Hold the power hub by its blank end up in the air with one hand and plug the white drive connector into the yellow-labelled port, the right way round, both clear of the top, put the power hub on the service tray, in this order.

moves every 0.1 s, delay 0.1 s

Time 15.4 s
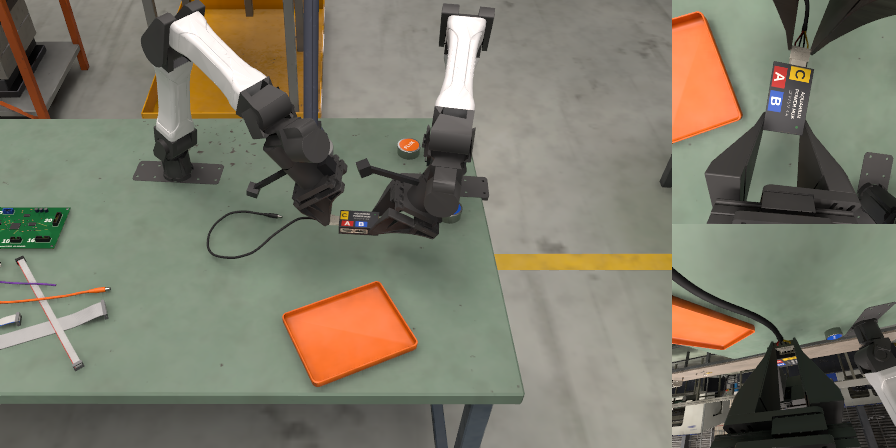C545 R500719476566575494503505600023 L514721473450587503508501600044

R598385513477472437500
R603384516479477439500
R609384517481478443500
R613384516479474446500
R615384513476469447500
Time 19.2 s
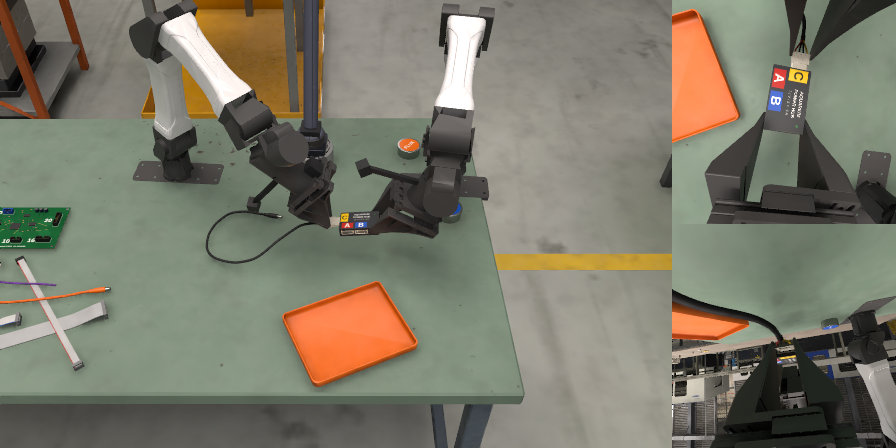C545 R499723478578562492505507600023 L515722473452588503508501600044

R508497498
R510496498
R512496498
hold
hold
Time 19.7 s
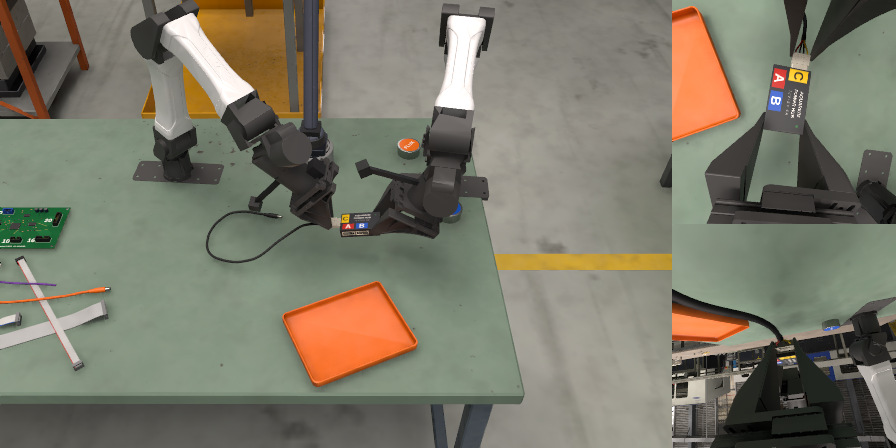C545 R500724478577563491506507600023 L516723473453588503508501600044

R510493499499499497500
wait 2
R510493498 L494495501500500504500
R510493498498499496500 L495496502501500504500
R510492497 L495496504502500503500
L495496506503500503500
R509492498 L496496508504500503500
R508492498 L496496508504501503500
L497496508504501502500
R509492498 L497496507
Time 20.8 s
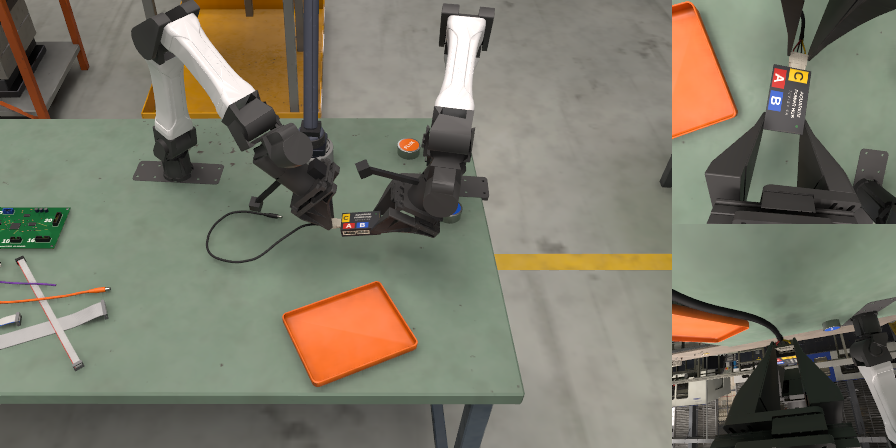C545 R500724478577563491506507600023 L516723474454589505507499600044

R511492498
R513492498 L496496503
R514491497
hold
hold
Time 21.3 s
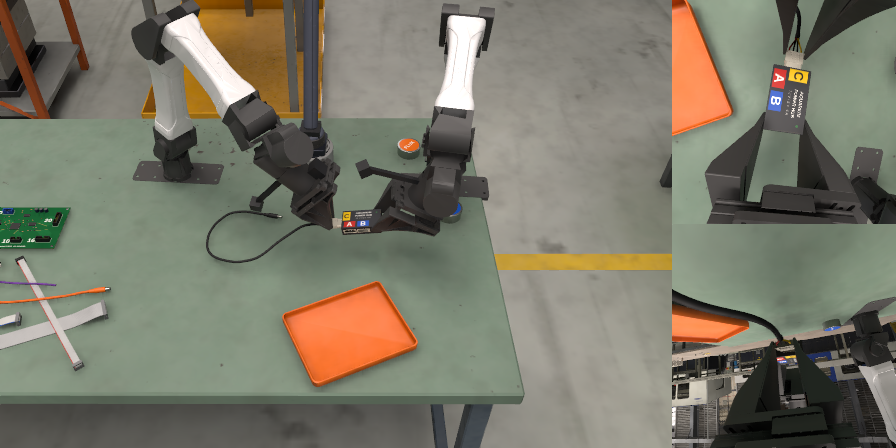C545 R500724478577563491506506600023 L517723475455589506507497600044

hold
R515486499497500492500 L493494502500501505500
R517482501497502489500 L490493501499501506500
R517481503498503489500 L490493498498500506500
R517482505500502489500 L490492496497500506500
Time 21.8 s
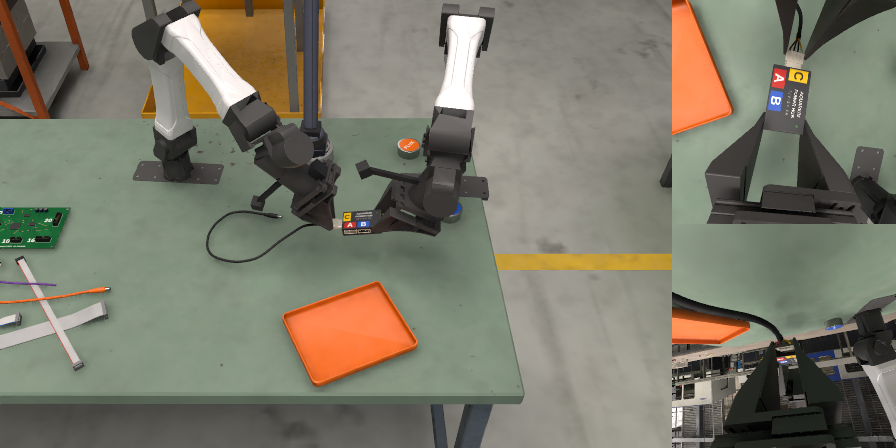C545 R500724478577563489510505599023 L517723475455589506507497600044

R516485508501500491500 L489490494496500507500
R514487510501497493500 L487489493496500508500
R515485510499495492500 L489491493496500507500
R516482511 L491492492495499506500
R515485513499494493500 L489490491495499507500
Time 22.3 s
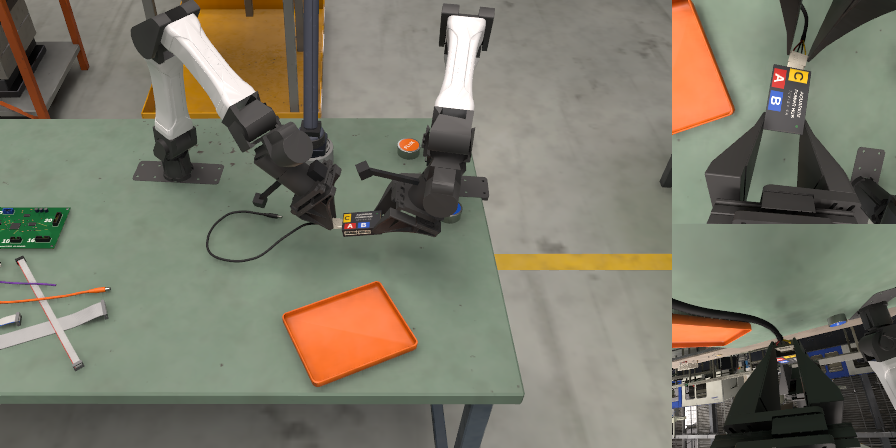C545 R501724479578562488514501599023 L517723474455589505507497600044

R514489516500494494500 L488488490494499508500
R515486517500493493500 L489490489
R516484518501493492500 L490492487494499506500
R516487519502493492500 L489489485493498507500
R514490522503493494500 L488487484493498508500
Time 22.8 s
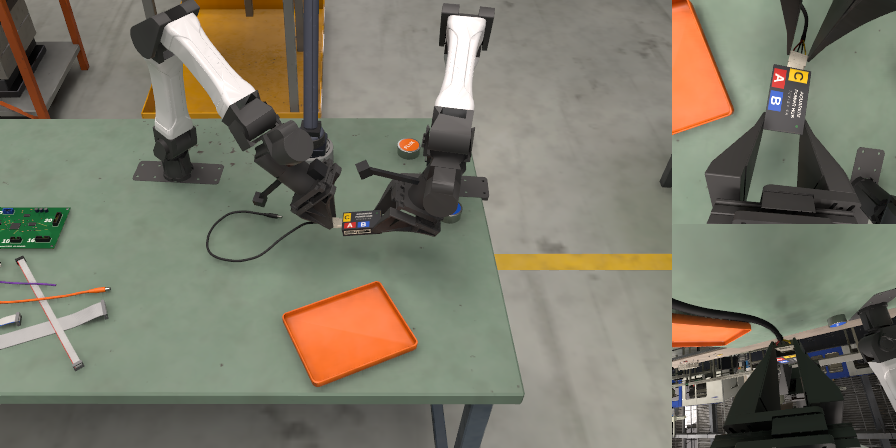C545 R501724479578562488515501599023 L517723475455589505507497600044

R515487522502492493500 L489488482492498507500
R517484521502491492500 L491490482492498506500
R519483519501488491500 L490489482492498507500
R521482516500485491500 L487488484493498508500
R524478511497484489500 L486487489495499509500
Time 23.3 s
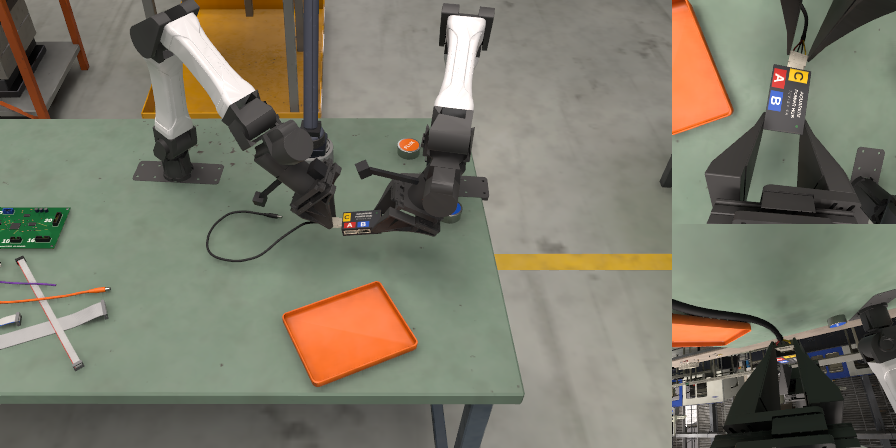C545 R501724480578562488514502599023 L517724475455589505507497600044

R527474505494484488500 L486488495497500509500
R527472500493487488500 L486489499499501509500
R527471498493491488500 L486490502500501509500
R527470498493492487500
L487490502
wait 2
R538459497489487482500 L481486502500502513500
R548447498486482476500 L475482503500503516500
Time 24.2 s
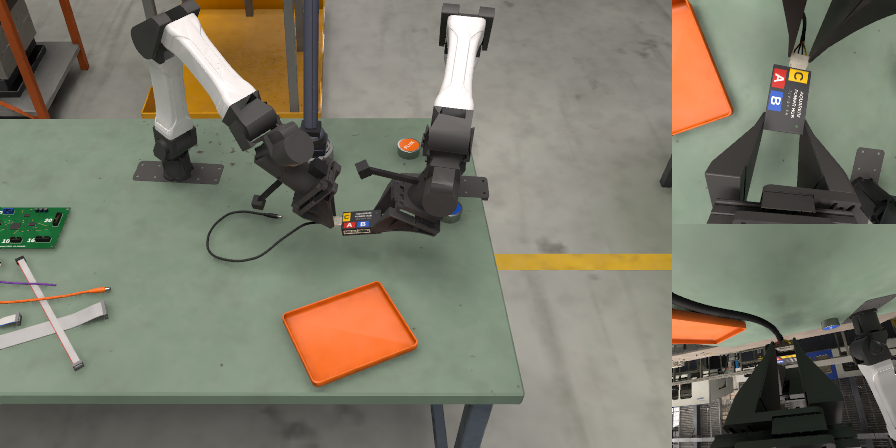C545 R501724480578562491507505600023 L516723475455589506507497600044

R555431503483481469500 L471478503500504520500
R562414508482483462500 L466474504501504523500
R572401511482485458500 L462470505501505525500
R581389513481485455500 L459467505501505528500
R588379514476478454500 L456465506501506530500
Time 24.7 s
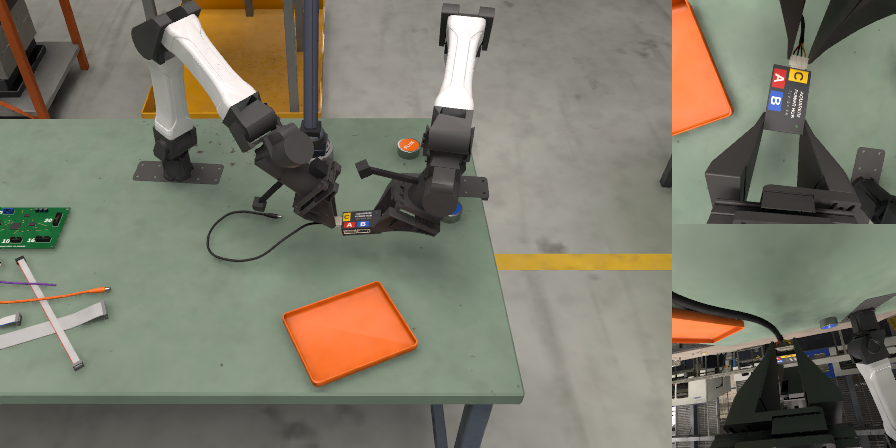C545 R502723479579560492506505600023 L516723475454589506508497600044

R593371514470470453500 L453463506501506532500
R588369511466465451500 L453461505
R582369510465465447500 L453461504
R578370512469470444500
R576370514473476442500
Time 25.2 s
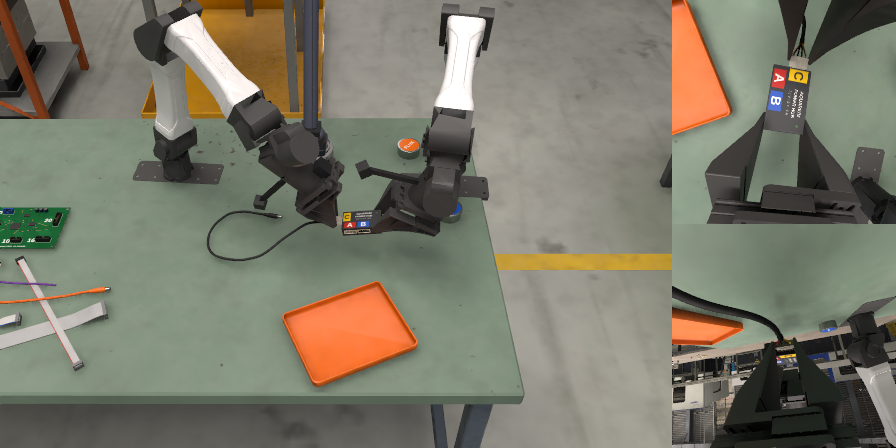C545 R503723479578563493503507600023 L516723476454588506508497600044

R581370516477480444500
R586369516478481448500
R589369512475477451500
R589369509471471453500
R585370508468467451500 L453461504501506532500
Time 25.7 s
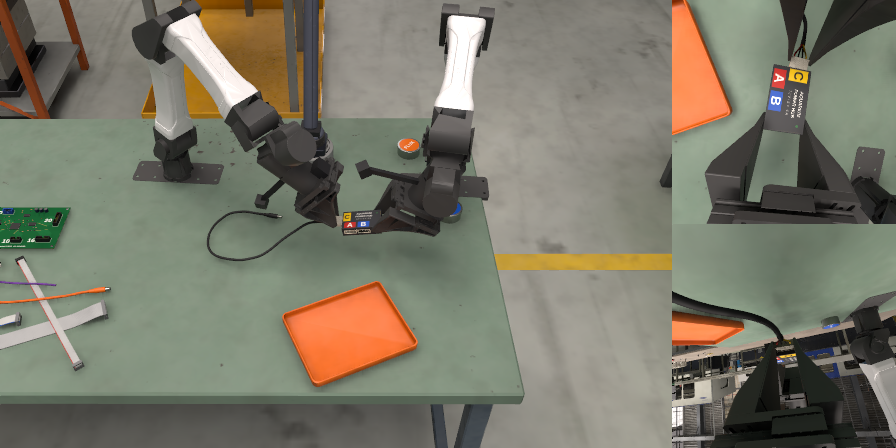C545 R503724480579561491508505600023 L516724476454589506508497600044

R580370509466466448500
R576371511470471444500
R574371512474477443500
R579371514477481445500
R584370514478482449500
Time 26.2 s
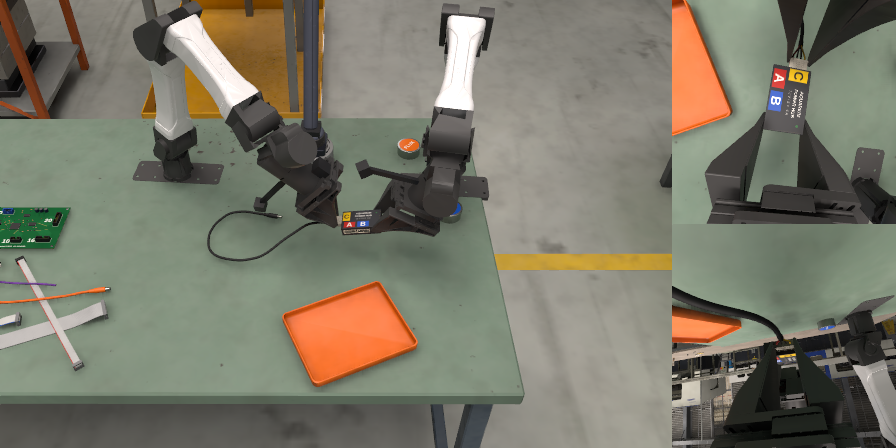C545 R503723479580560493503507600023 L516723476453588506508497600044

R587370511474478452500
R587371508470472454500
R582371507467468452500
R578372508466466448500
R578371511470471447500
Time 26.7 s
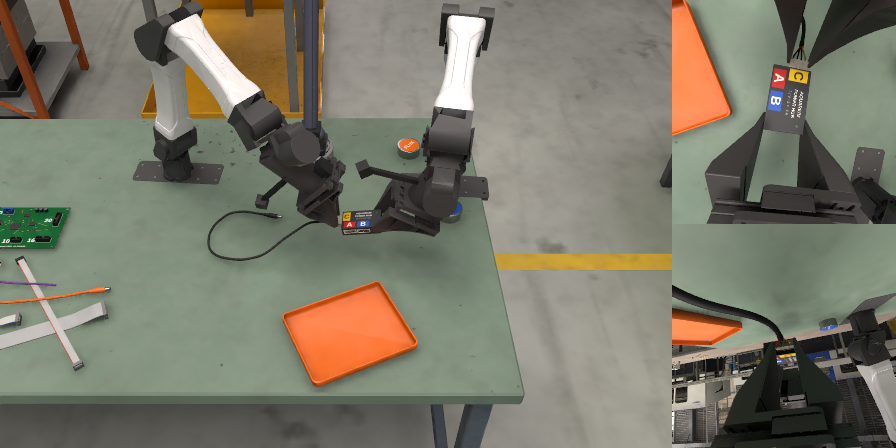C545 R504723479578562493503506600023 L516723476453588506508497600044

R579370514474476446500
R580370515475478447500
R580370515474477447500
hold
hold
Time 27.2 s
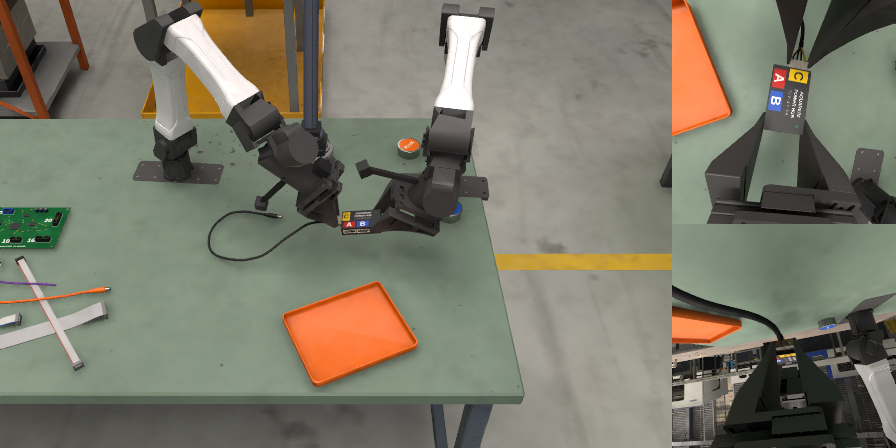C545 R504723479579561494503506600023 L516723476453588506508497600044

R500500500500500500500 L500500500500500500500
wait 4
R495503497501502500500 L501501498500499500500
R487510500503503503500 L505504497500499497500
R486512501503503503500 L505504498
L505504498500499497500
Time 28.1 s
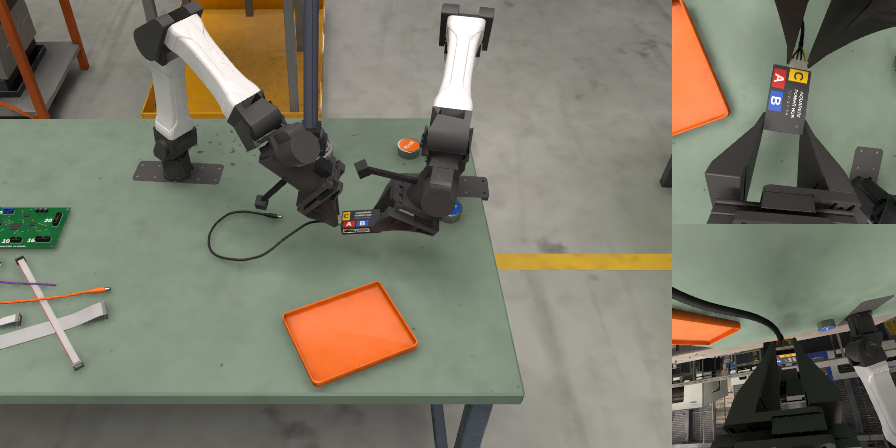C545 R502724480577563494504504600023 L517724476455589507508496600044

hold
hold
R496501501501500500500 L499499501500500501500
R505493501499498496518 L495496503501500503500
R506492501498498495500 L494496504501500504500
R506492501
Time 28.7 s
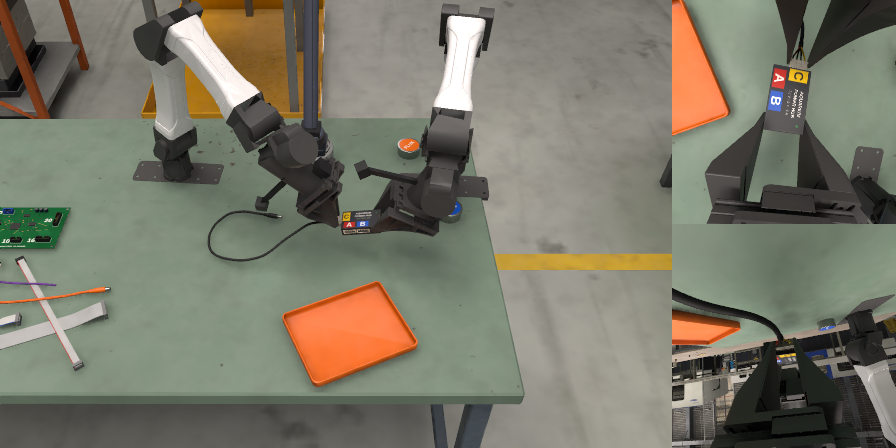C545 R502725480578562494504504600023 L517724476456589507508496600044

hold
R501491500
R496480498
R488470497498499497500 L498496499
R478469497498500498500 L503495484499500504500
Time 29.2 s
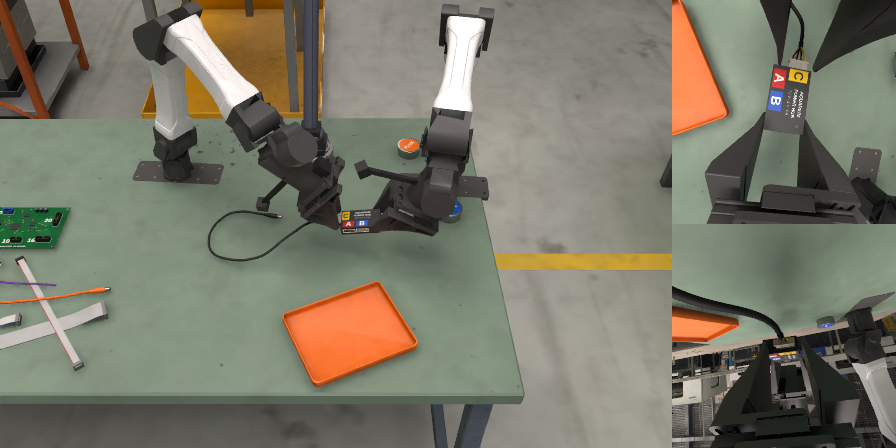C545 R503723480580560494503505600041 L516724476455589507508496600044

R471475499499500499500 L507494466499501505500
R472483500 L506494445498500507500
R475490502 L501495433497500509500
R478497503 L495499431498500509500
R481501504500499501500 L492504431498501509500
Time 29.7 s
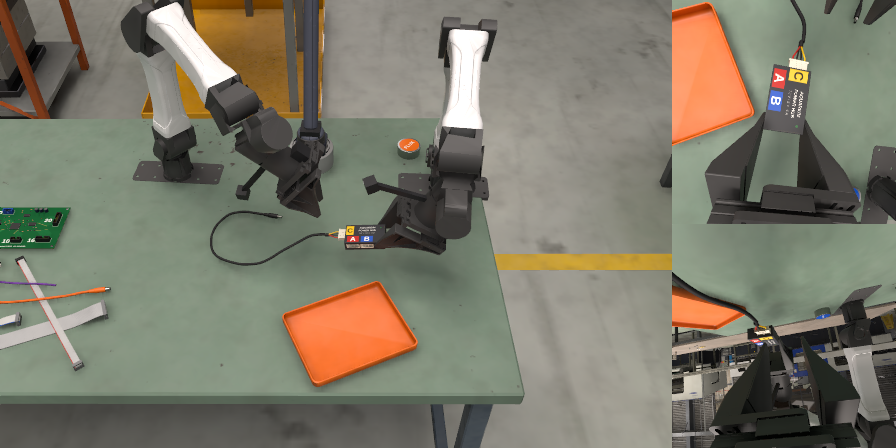C545 R493714479581559493504507600041 L518724462450587506508497600044

R483502504 L489510433499501509500
R485502504 L488514436499501509500
R487503504 L487519443499500509500
R490503503 L488523453499500508500
R493503503 L492526469500500506500
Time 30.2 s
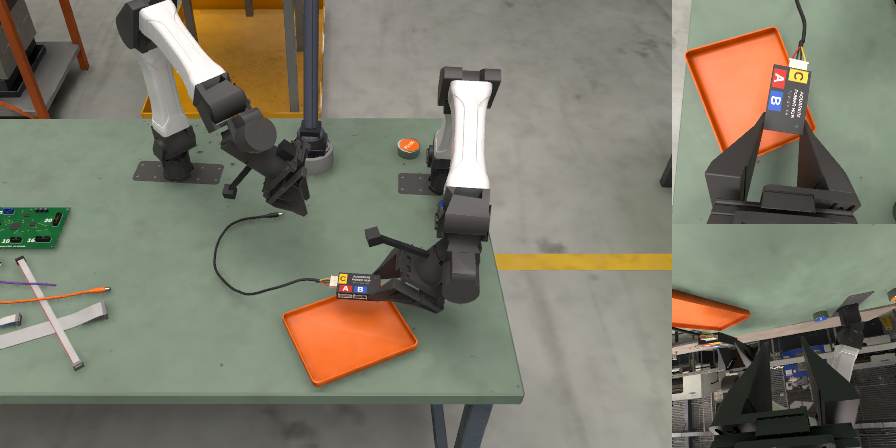C545 R487715480580559493503507600041 L514729436442581506510499600044

L496525484502500504500
L497516493
L498506496500500503500
hold
L498499496
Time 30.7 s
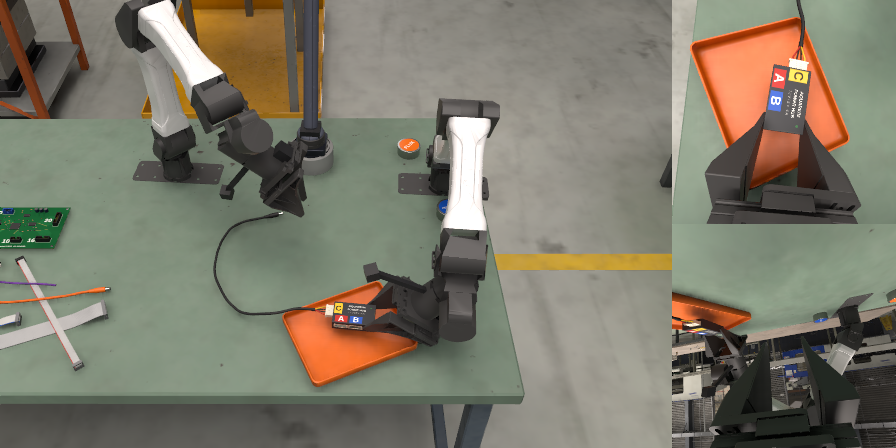C545 R486716480580560493503507600041 L513738429440579508510497599044

hold
L498502497
L499505497500499502500
L497509498499499502500
L496511499
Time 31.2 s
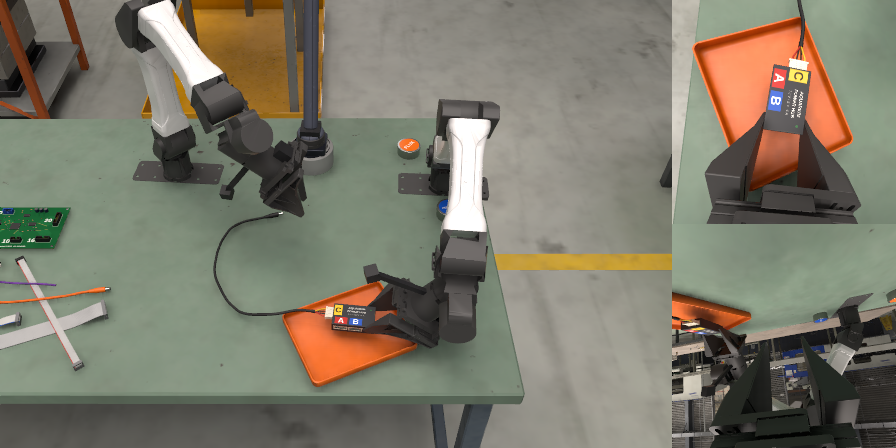C545 R486716480580560493503507600041 L513739428440579507510498600044

L496514500500500502500
L497513501
L497511501
L497508502
hold
